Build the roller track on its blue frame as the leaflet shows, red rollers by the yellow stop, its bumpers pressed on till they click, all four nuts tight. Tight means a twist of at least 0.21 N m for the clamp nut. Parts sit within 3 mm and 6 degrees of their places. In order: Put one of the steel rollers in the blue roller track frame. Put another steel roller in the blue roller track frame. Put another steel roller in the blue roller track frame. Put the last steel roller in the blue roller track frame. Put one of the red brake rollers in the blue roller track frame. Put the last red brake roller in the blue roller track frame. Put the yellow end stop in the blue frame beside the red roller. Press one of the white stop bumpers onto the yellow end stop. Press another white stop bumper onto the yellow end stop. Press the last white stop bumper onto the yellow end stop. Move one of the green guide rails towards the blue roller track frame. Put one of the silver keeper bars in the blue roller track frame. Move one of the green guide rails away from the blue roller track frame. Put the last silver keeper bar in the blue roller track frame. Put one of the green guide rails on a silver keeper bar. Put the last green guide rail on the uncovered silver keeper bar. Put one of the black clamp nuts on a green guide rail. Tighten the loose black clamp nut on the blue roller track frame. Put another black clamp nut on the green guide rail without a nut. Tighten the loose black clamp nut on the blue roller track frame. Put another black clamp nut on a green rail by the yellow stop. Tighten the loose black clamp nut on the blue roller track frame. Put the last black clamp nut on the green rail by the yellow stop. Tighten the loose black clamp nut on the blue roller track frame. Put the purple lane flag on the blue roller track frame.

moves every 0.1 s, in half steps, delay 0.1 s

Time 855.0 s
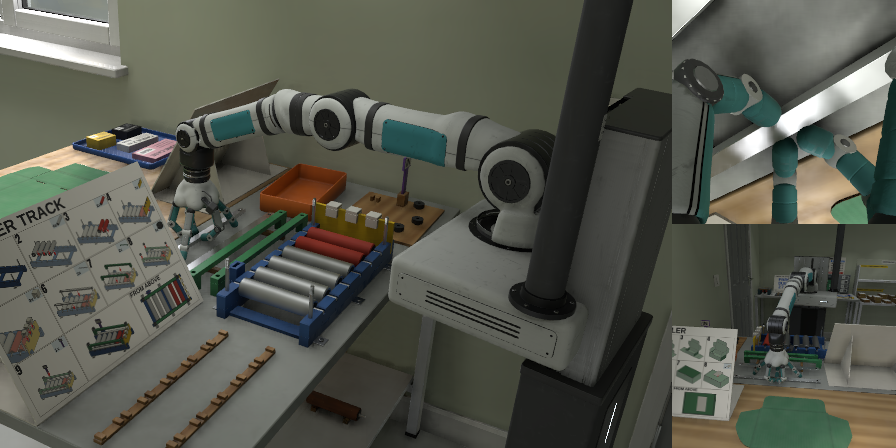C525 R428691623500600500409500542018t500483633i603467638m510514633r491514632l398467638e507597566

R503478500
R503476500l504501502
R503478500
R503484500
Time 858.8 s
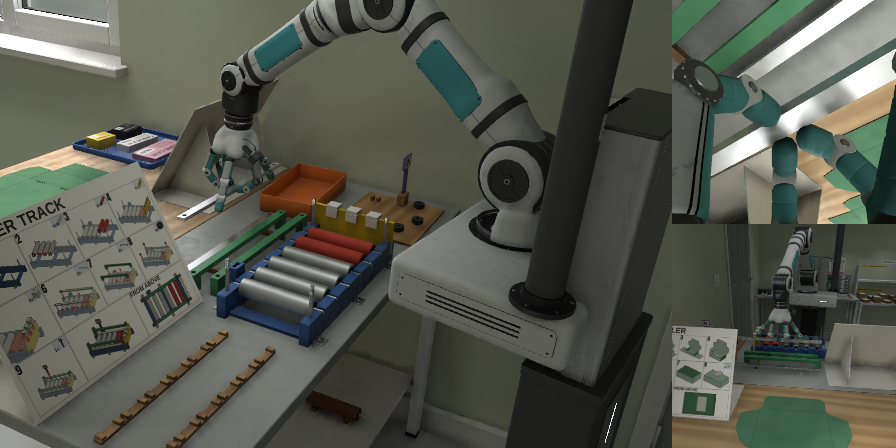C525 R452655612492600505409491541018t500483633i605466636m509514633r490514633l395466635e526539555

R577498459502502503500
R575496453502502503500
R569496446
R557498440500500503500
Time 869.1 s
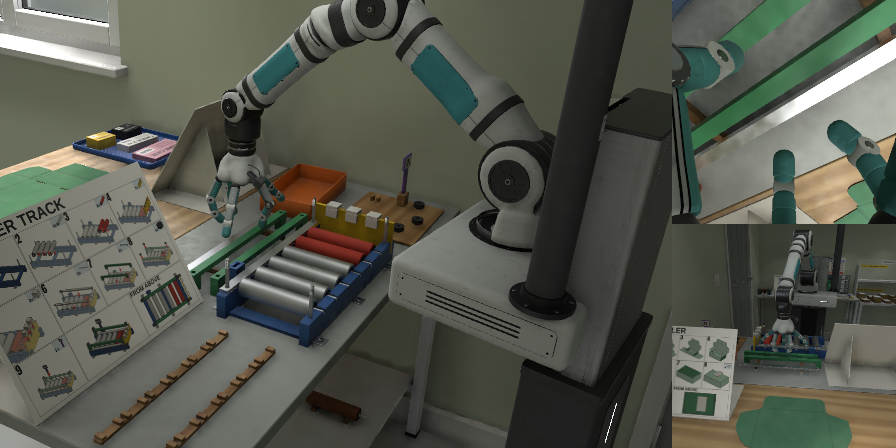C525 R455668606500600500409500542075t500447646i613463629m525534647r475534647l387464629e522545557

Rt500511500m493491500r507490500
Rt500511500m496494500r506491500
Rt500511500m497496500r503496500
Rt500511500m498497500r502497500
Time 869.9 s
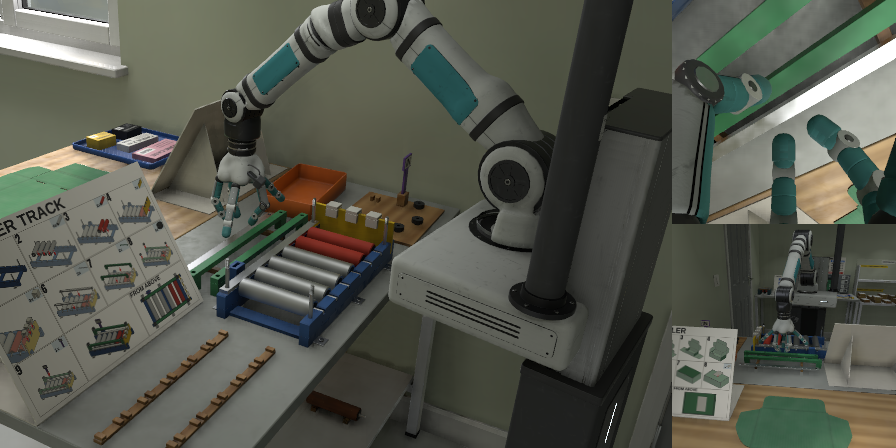C525 R455668606500600500409500542032t500474645i612463629m514519646r487518646l388464630e522545557

Rt500506498i499500501m497496498r503496498l501500500
Rt500517492i496501504m491488493r509488493l503501503
Rt500500501i501500499m501501500r499502500l499500499
Rl496499496
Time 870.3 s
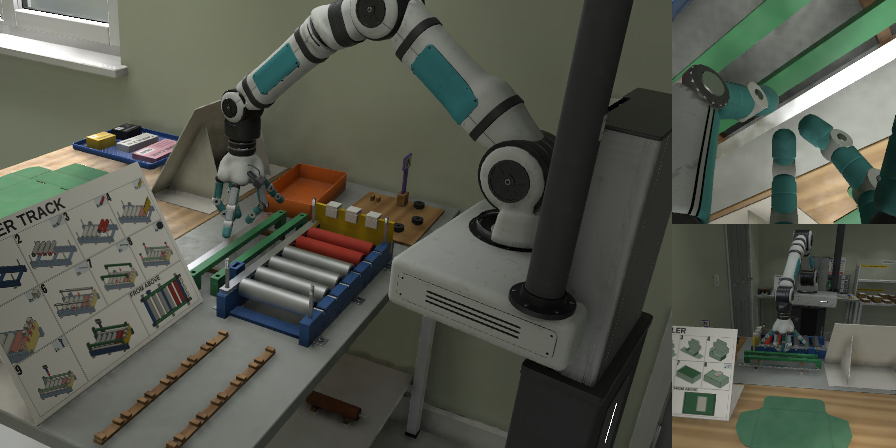C525 R455668606500600500409500542015t500483641i611464631m509513643r491512643l391464633e522545557

R503500500m506508504l496499496
hold
R503500500l496499496
R503500500l497499497
R502502499
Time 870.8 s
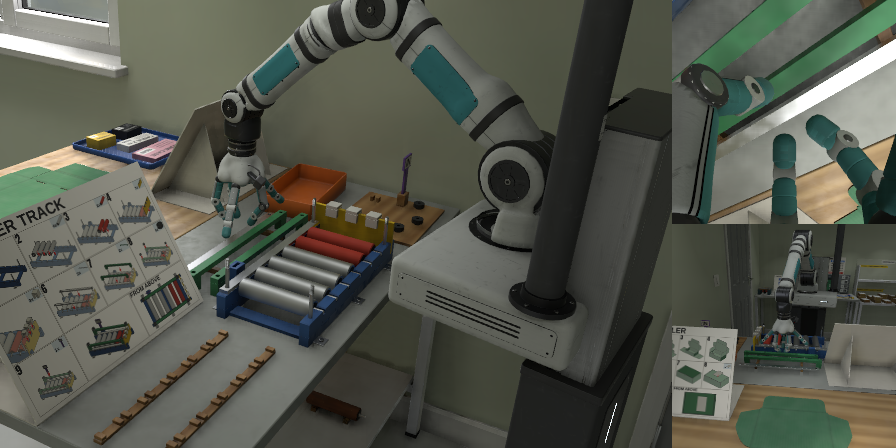C525 R455668606500600500409500542033t500475646i613464629m515520646r486520646l390464632e522545557

R502504499l497499497
hold
R503504500
R503504500
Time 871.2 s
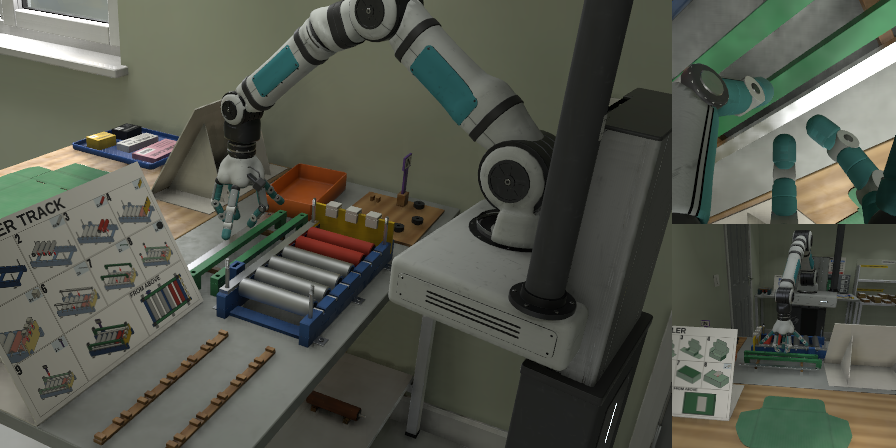C525 R455669606500600500409500542034t500475647i613463629m515520646r486520646l389464631e521545557

R503506500
R501506502
R501506502
R503506500
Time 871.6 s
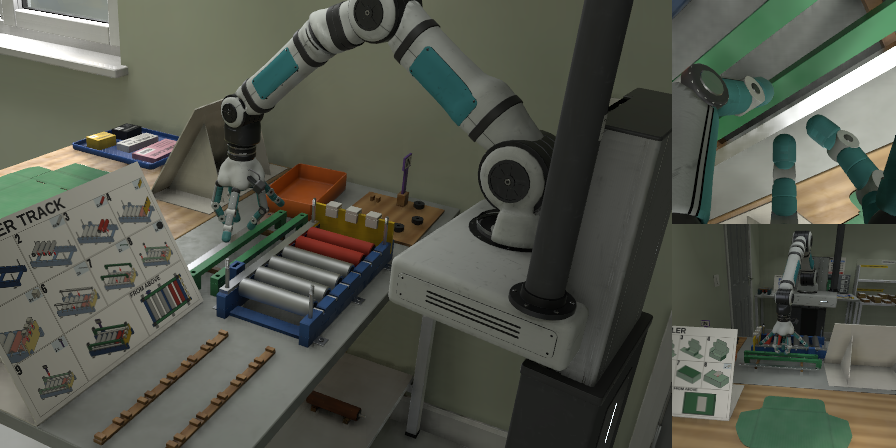C525 R455671606500600500409500542034t500475647i613463629m515520646r486520646l389464631e521546558

R503508500
R502508499
R502510499
R503510500
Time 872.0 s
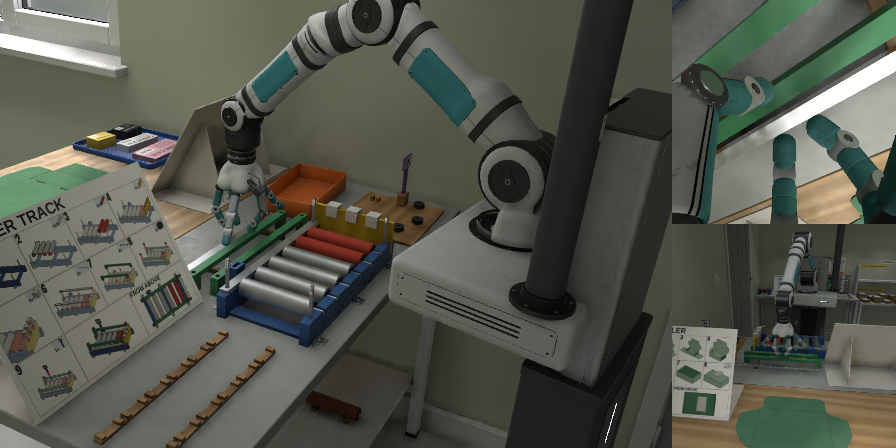C525 R455673606500600500409500542034t500475647i613463629m515520646r486520646l389464631e520547558

R503512500
R503510500
hold
hold
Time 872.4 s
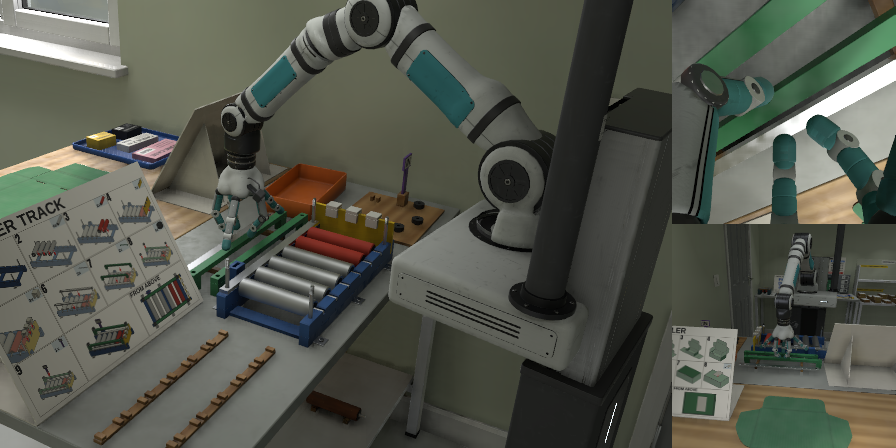C525 R455675606500600500409500542034t500475647i613463629m515520646r486520646l389464631e519549559

hold
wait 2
R502512499
R502524499
R502528499
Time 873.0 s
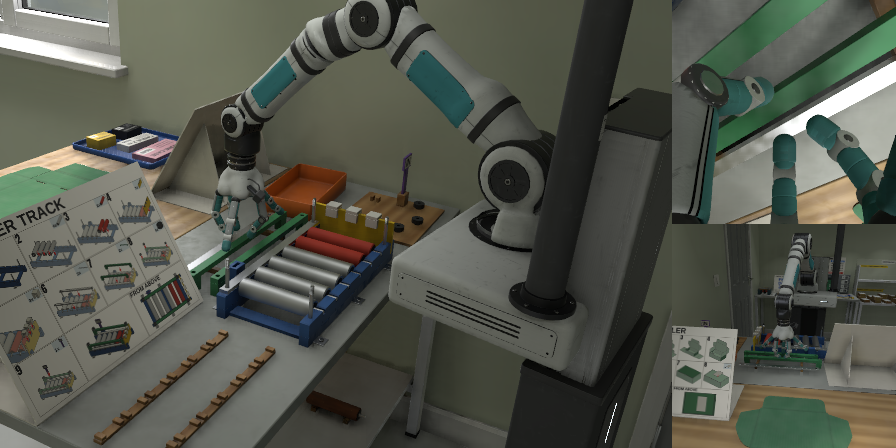C525 R455677606500600500409500542034t500475647i613463629m515520646r486520646l389464631e519549559

R503524500
R503514500
hold
hold
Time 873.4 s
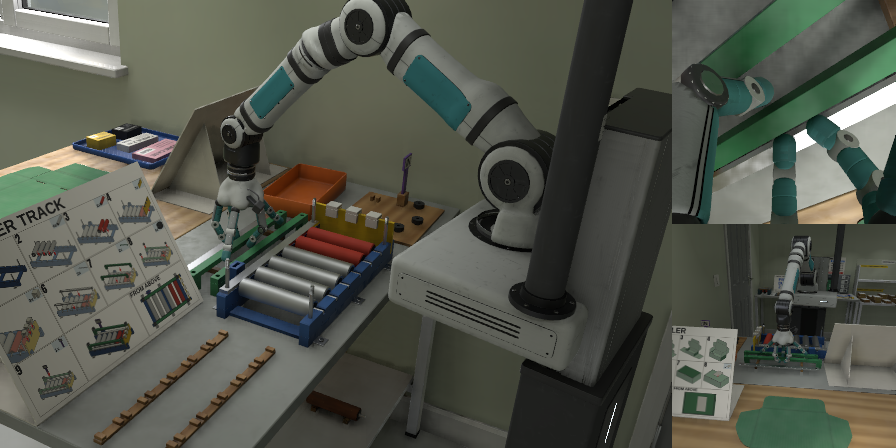C525 R455682606500600500409500542034t500475647i613463629m515520646r486520646l389464631e518552560

hold
Rt500503500m498498500r501498500l498499498
Rt500505500m497497500r502497500
Rm497496500
Rt500505500m498496500r502496500l499500499
Rt500505500m498496500r502496500
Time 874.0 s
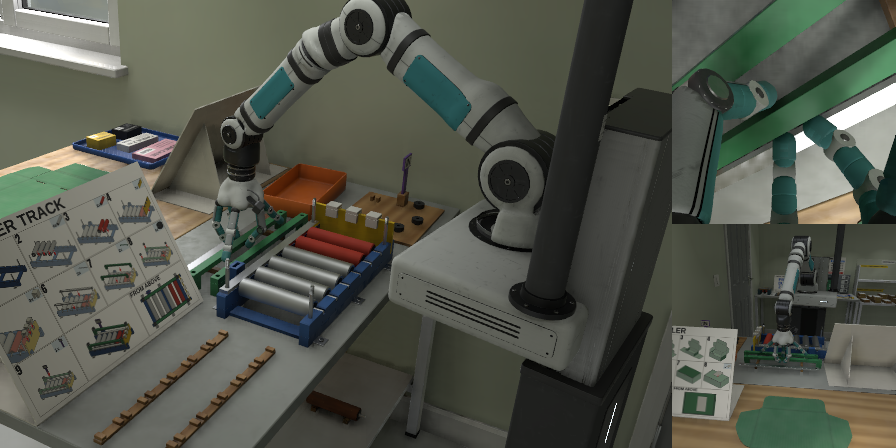C525 R455682606500600500409500542029t500478647i613463629m513518646r487518646l388463630e518552560

Rt500505500m497496500r502497500
Rt500499500m497496500r503497500
Rt500502499m499499499r501500499
Rt500513492i497501503m494491493r506491494l500500499
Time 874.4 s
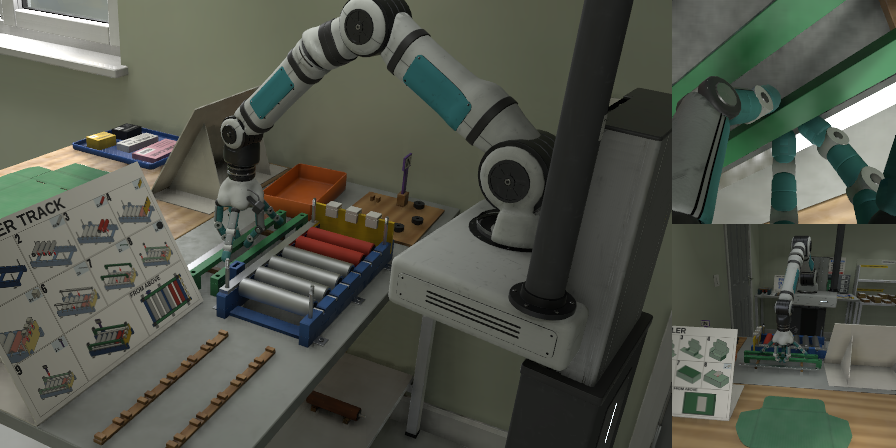C525 R455682606500600500409500542021t500482647i613463629m511515647r489515647l389464631e518552560

Rt500526484i494502505m489484487r512484488l503501502
Rt500531477m485478482r515478483l505502505
Ri494502505l505502504
Rt500528479i494502505m487478483r512478484l504501503
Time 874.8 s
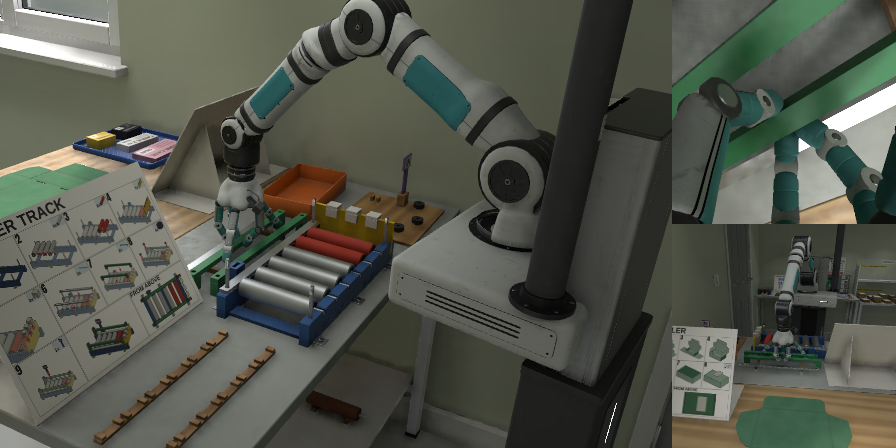C525 R455682606500600500409500542015t500485645i607465634m508514645r493514645l394466636e518553560

Ri494502505l504501503
Ri494502504r511478484l506502504
Ri494502504l504501503
Ri494502504m488477483
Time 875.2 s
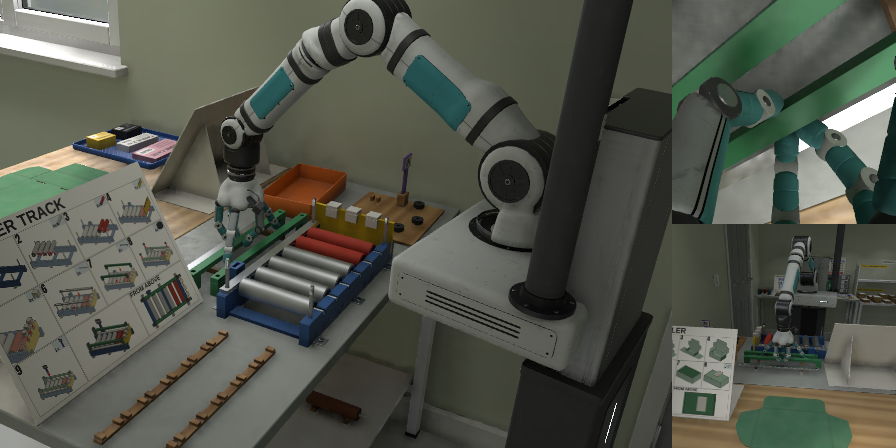C525 R455682606500600500409500542015t500485645i602467638m508514645r492514645l399467639e518553560

Ri508497493l494498495
Ri508497493
Ri508497493l494498495
Ri508497493l494498495
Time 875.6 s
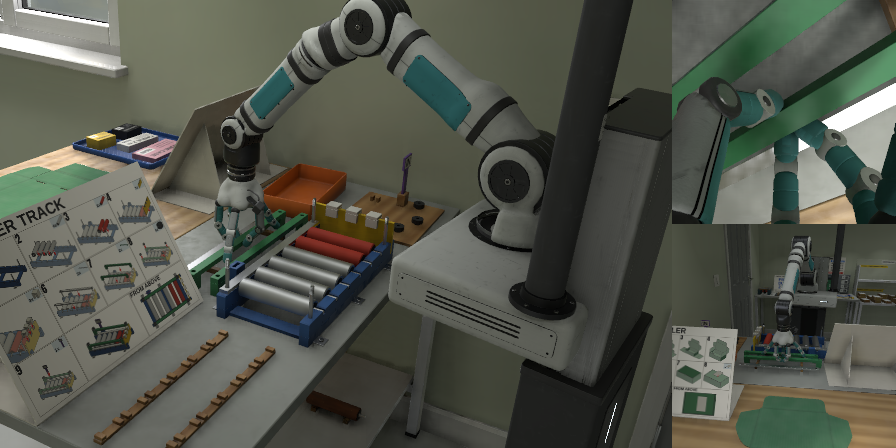C525 R455682606500600500409500542015t500485645i604466635m508514645r492514645l399467639e518553560

hold
Rl494498495
Rl494498495
hold
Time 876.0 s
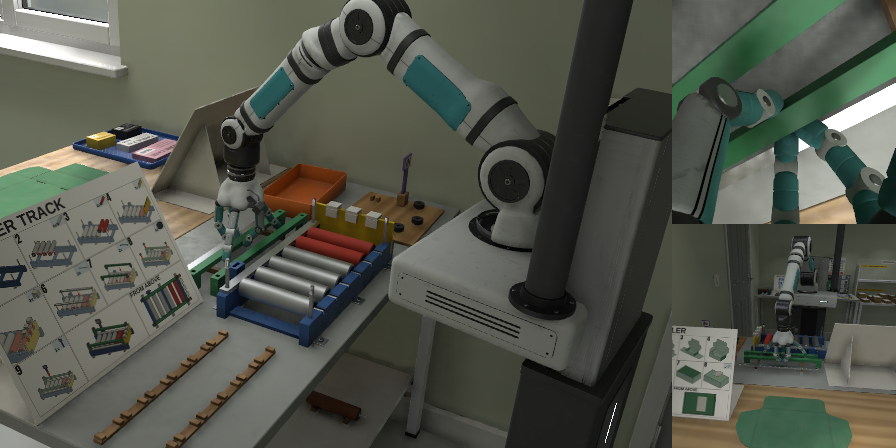C525 R455682606500600500409500542015t500485645i611464630m508514645r492514645l397466637e518553560

hold
hold
R503484500
R498470501
R488456507
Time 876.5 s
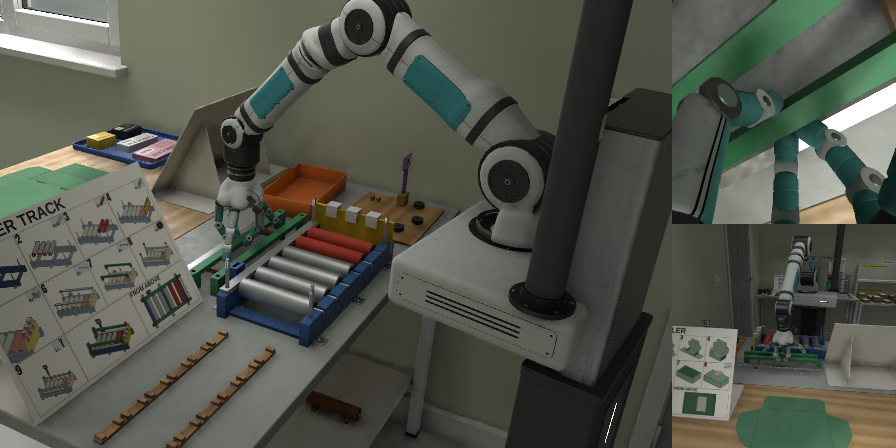C525 R455681606500600500409500542015t500485645i611464630m508514645r492514645l395466636e518552560

R472452517
R444462532
R421484545
R415508547
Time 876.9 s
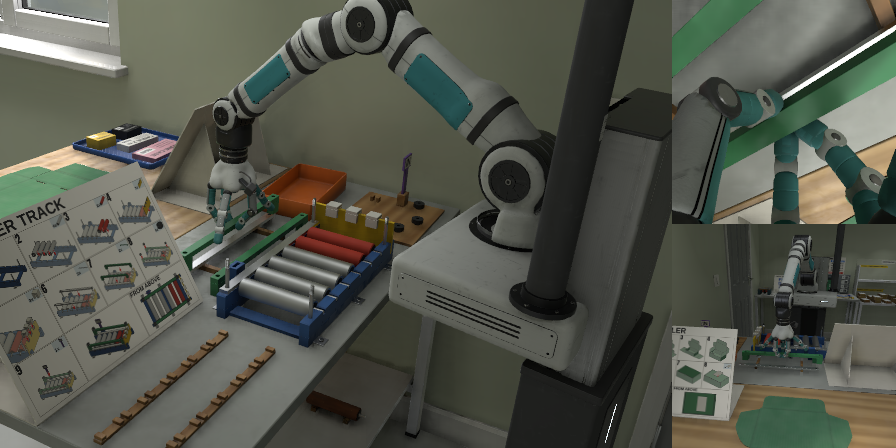C525 R448672609500600500409500542015t500485645i611464630m508514645r492514645l394466636e517553560

R428524541
R456528525501500502500
R482526509
R497514502
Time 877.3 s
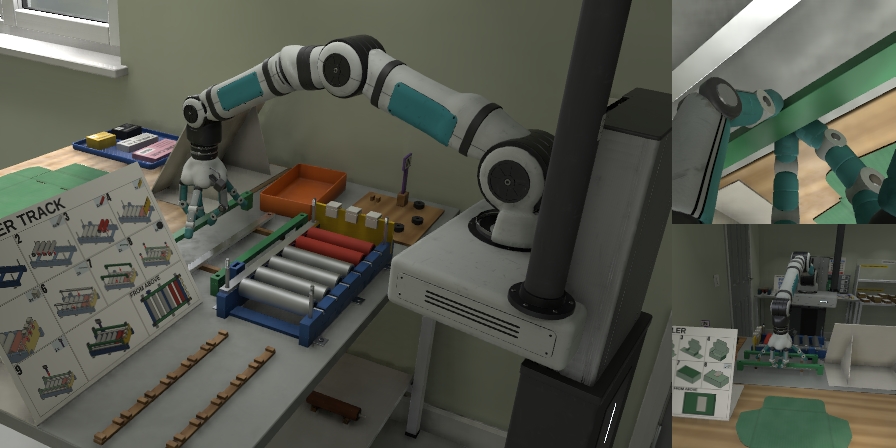C525 R434676617501600499409501542015t500485645i611464630m508513645r492514645l394466636e509573564

hold
hold
hold
hold
R503502498
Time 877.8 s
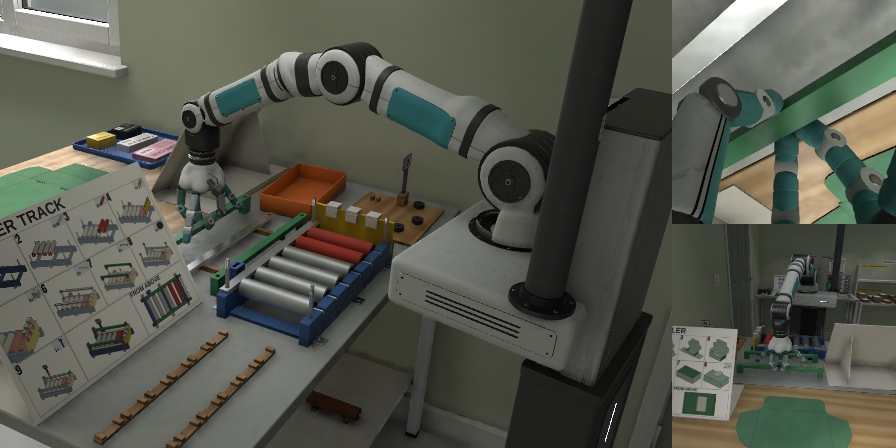C525 R432679618500600500409500542015t500485645i611464630m508513645r492514645l394466636e509575564

R503510498500502500500
R504514499
R504512499
R503504500
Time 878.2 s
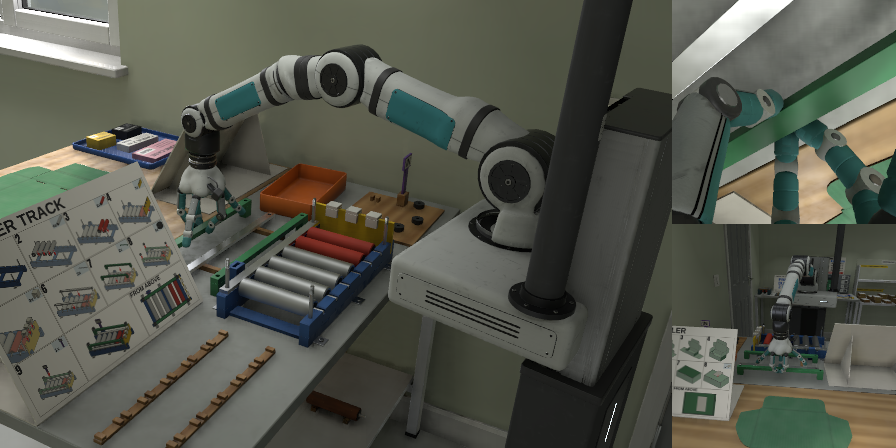C525 R432681618500600500410500543015t500485645i611464630m508513645r492514645l394466635e509576564

hold
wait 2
Rt500515491m494488493r506488493l497499497
Rt500501500m500499500r500499500l499500500
Rt500499500m500501500r500501500
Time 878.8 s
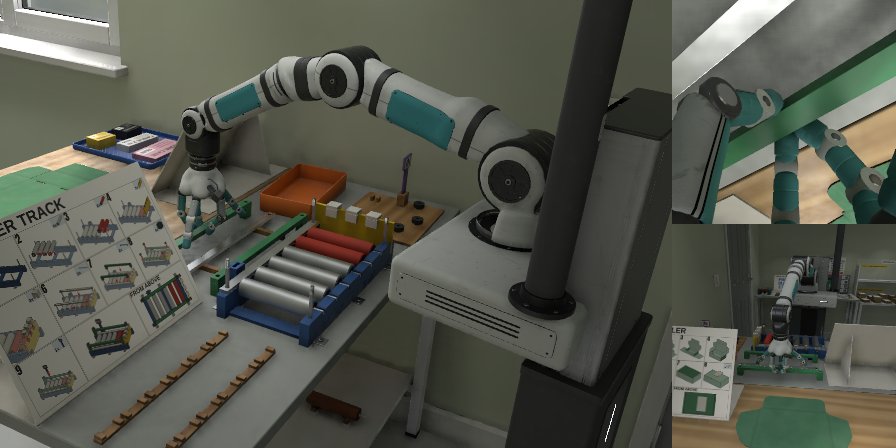C525 R433682618500600500410500543015t500485646i611464630m508514645r492514645l394466636e509577564

Rm500501500r500501500
Rt500500499m500500499r500500499l500499500
Rt500500499m501500499r499500499l502500502
R503486500t500498499m502502499r498502499l502500502
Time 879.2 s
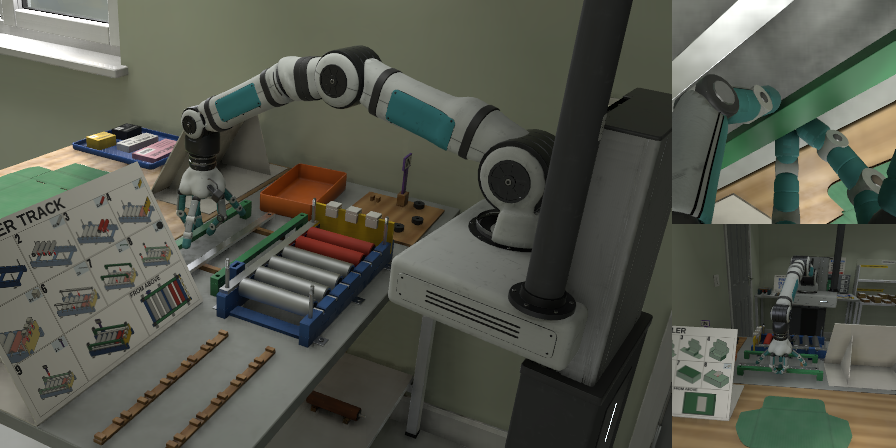C525 R432682618500600500410500543020t500482646i611464630m509516646r492516645l394465635e509577564

R504472499500502500500t500498499l500501500
R506460498500516500500l499500499
R510458497500536500500t500498501m501501501r498501501l496499497
R518464496500558500500t500498501i501500500m502501501
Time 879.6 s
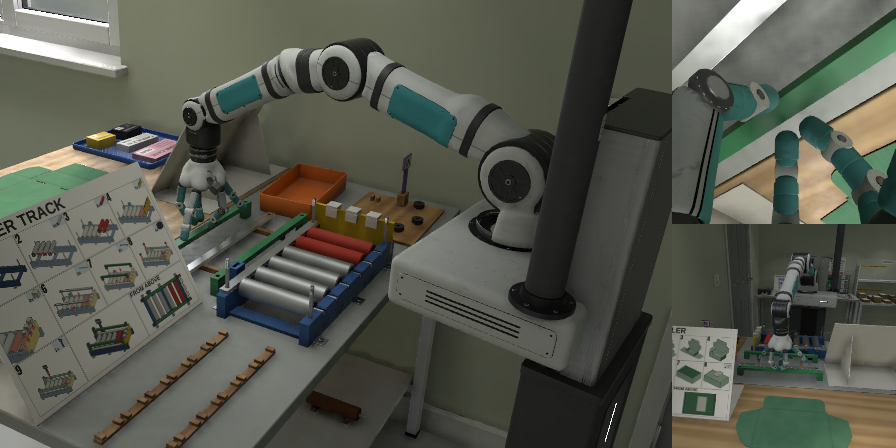C525 R433676617500600500414500550024t500480645i611464630m510517645r490517644l397466638e509573564

R525476493500576500500t500498501m502501501r498501502l496499497
R525486493500586500500i501500500r498501501l496499496
R523492494500590500500l496499496
R522496495500590500500m501500501
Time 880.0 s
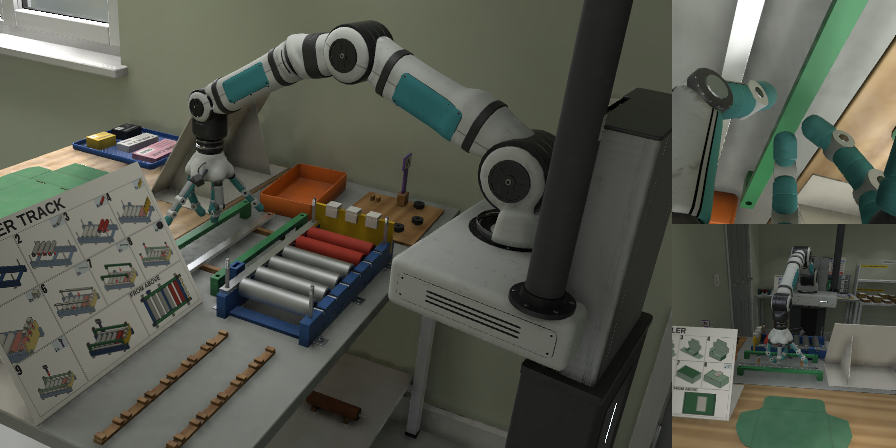C525 R437672616500600500454500589028t500478646i613463629m512518646r488518646l393465634e512565563

R520496497500590500500l497499497
R520496497500590500500t500499500
R519500495500590500500
R518500496500590500500
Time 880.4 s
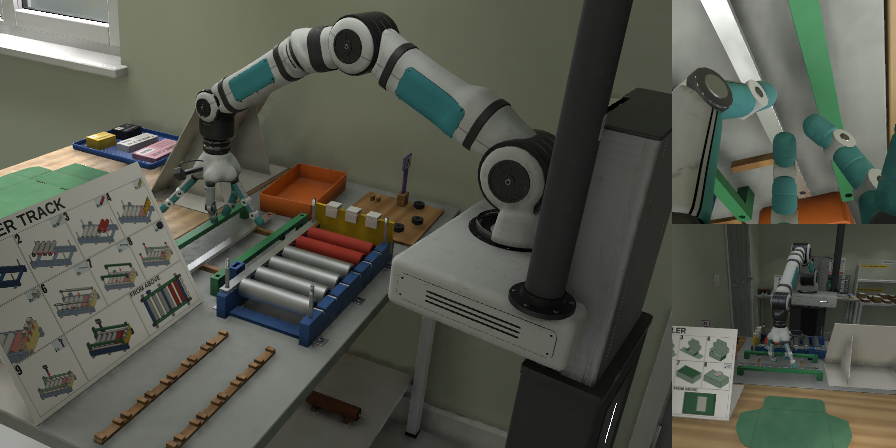C525 R441672615501600500520500598029t500478646i613463629m513518647r487519646l394466635e514561562

R518500496500590500500
R518502496500588500500
R516504495500588500500
R516506495501590502500
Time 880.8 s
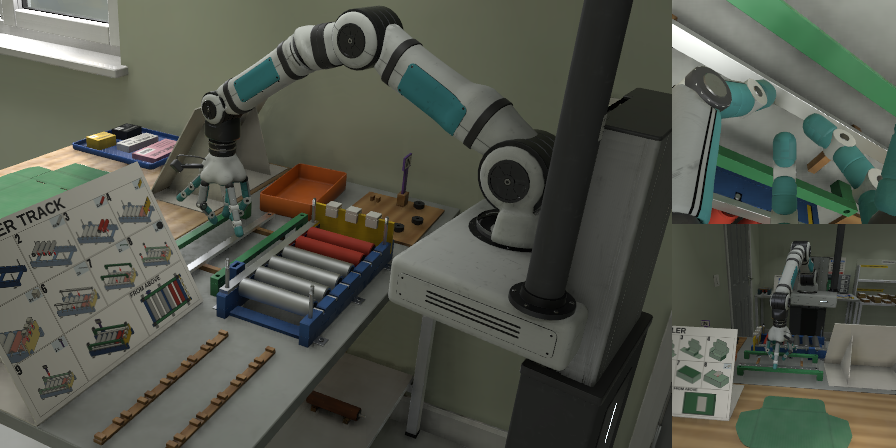C525 R444672615501600500570499571029t500477646i613463629m513518647r487519646l394466636e515559562

R515510496501590502500
R515514496500590500500
R515520496500588500500
R513524497500578500500
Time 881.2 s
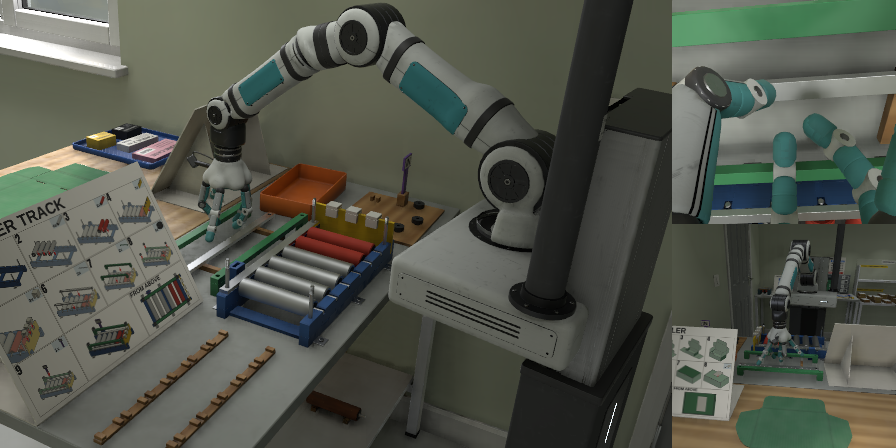C525 R447675614500600500600500503029t500477646i613463629m513518647r487519646l394466636e516557562

R509526498500566500500
R504522499500548500500
R503514500500528500500
R504506499500512500500
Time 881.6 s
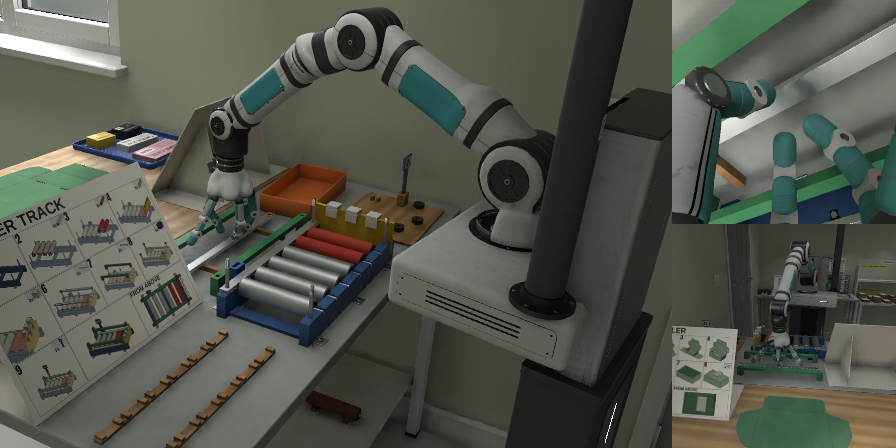C525 R448680614501600500593499463029t500477646i613463629m513518647r487519646l394466636e515559563

hold
hold
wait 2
R500508500
R500518500
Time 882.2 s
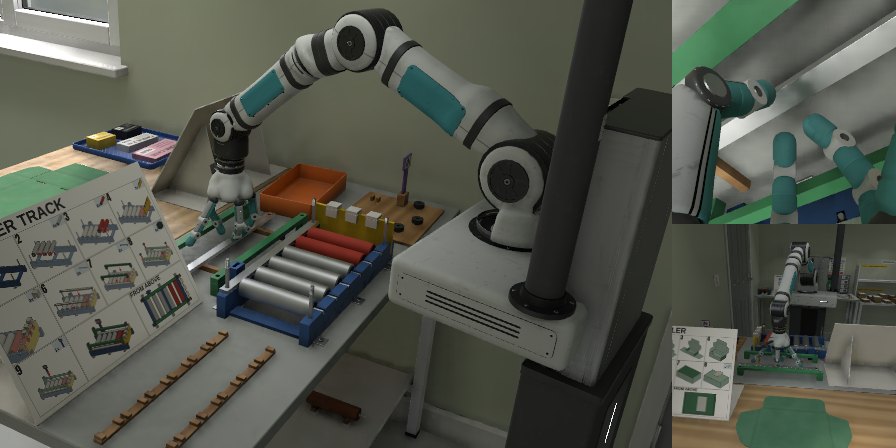C525 R449681613501600500591499458029t500477646i613463629m513518647r487519646l394466636e515560563

R503524500
R503520500501502502500
R503512500
hold
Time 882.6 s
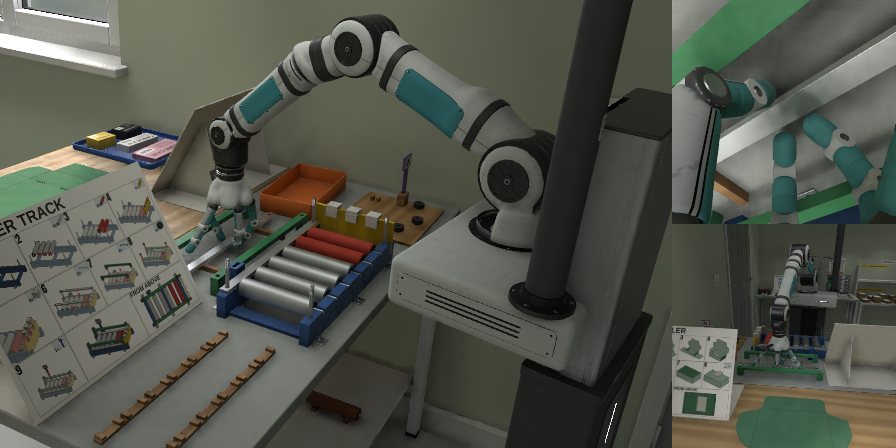C525 R448686614500600500591500458029t500477646i613463629m513518647r487519646l394466636e514563564

hold
Rt500501500m499498500r500499500l493497493
Rt500504500m497496500r502496500
Rm497496500
Rt500504500m497496499
Rt500504500m497495499r503496500
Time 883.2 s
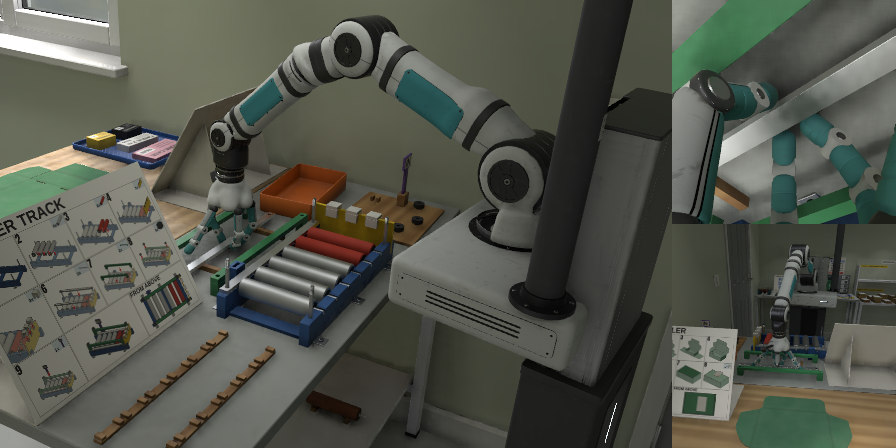C525 R448686614500600500591500458023t500480646i613463629m511515647r488516646l392465634e514563564

Rt500504500m500499499
Rt500499500r501498500
Rt500511493i499500501m493491494r506492494l497499497
Rt500523485i496501503m487482487r511484487l499500500
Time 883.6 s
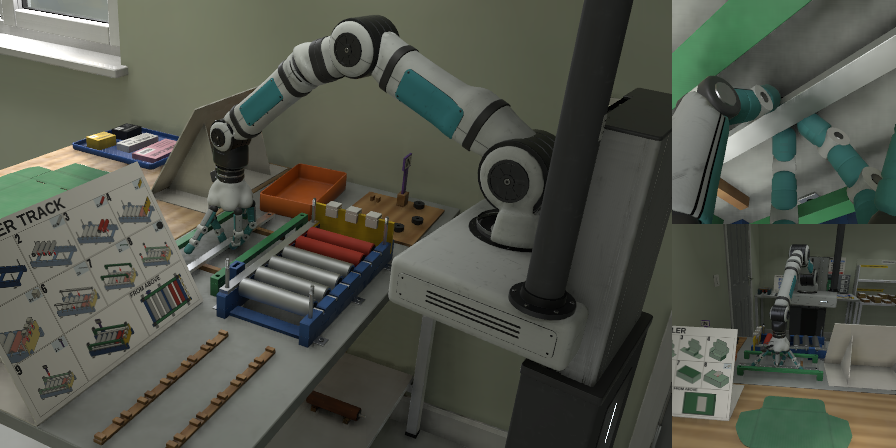C525 R448686614500600500591500458020t500482647i613463629m511515647r490514647l392464633e514563564

Rt500531477i493502506m483477481r516478481l503501502
Rt500529478m486478482r513479483l505502504
Ri503499496m488478483r512479484l494498494
Rt500528479l494498494
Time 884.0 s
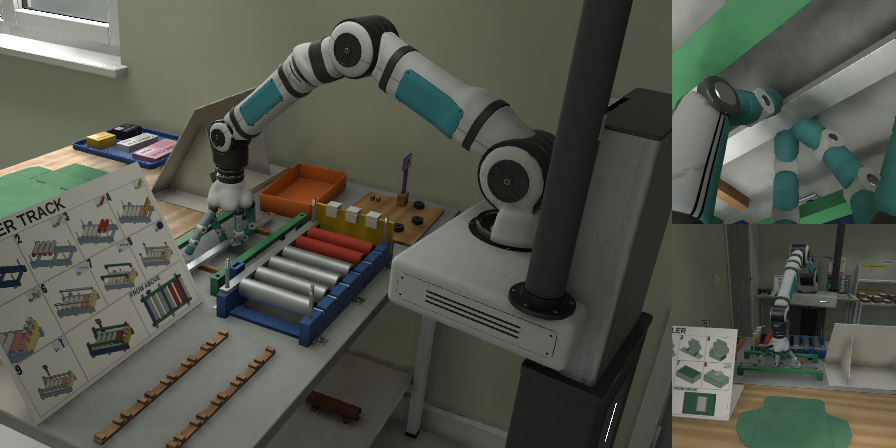C525 R448687614500600500591500458014t500485645i607465635m506513645r493513645l395466636e514563564

Rr511479484
hold
Ri501500499
hold
Rm489477484
hold
R502498499
hold
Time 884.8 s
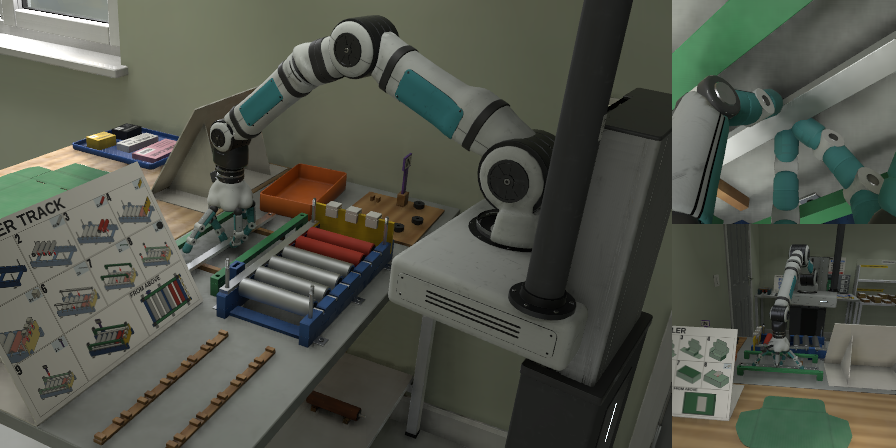C525 R448687614500600500591500458014t500485645i611464630m506513645r493513645l388464629e514563564

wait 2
R503486500
R503472500
R503456500
R503444500
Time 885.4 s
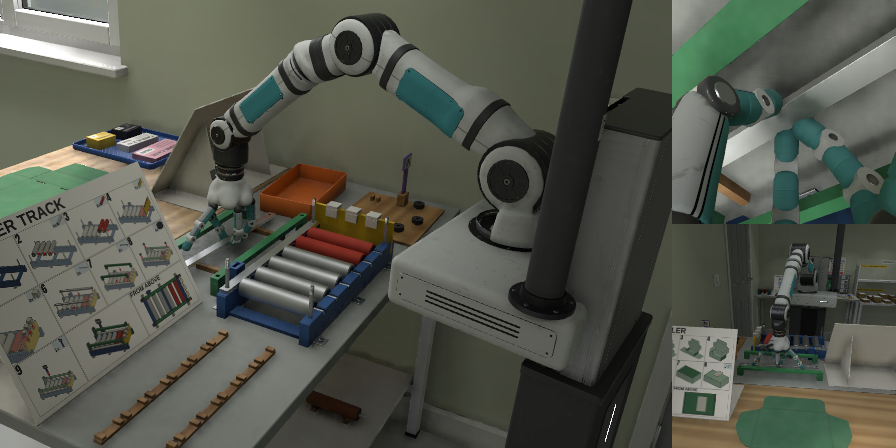C525 R448684614500600500591500458014t500485645i611464630m506513645r493513645l388463629e515561563

R504426499
R509412495
R523404490
R538404483
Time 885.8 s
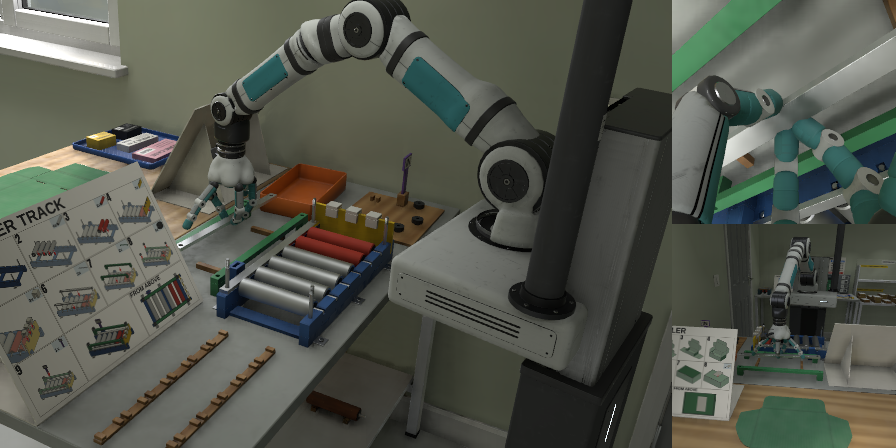C525 R449670613500600500591500458014t500485645i611464630m506513645r493513645l388463629e518552561

R559422474
R578446464
R589472455
R593488450
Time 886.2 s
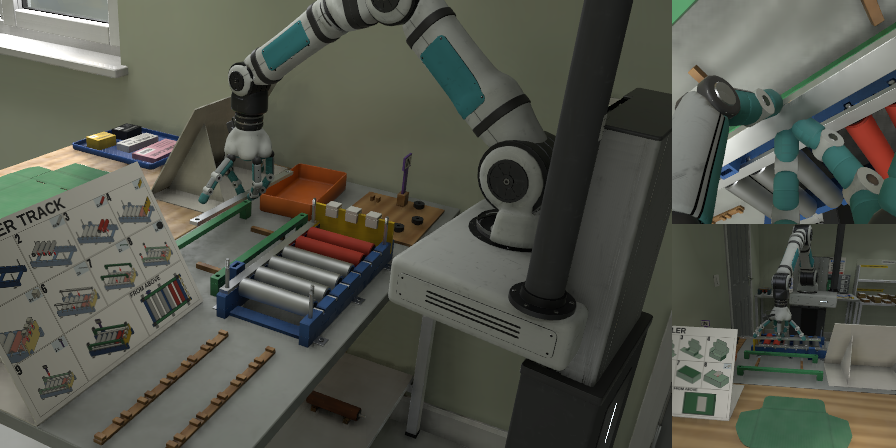C525 R458655609500600501591500458014t500485645i611464630m506513645r493513645l388463629e529536554

R593498444
R593498440
R590498437
R587498436
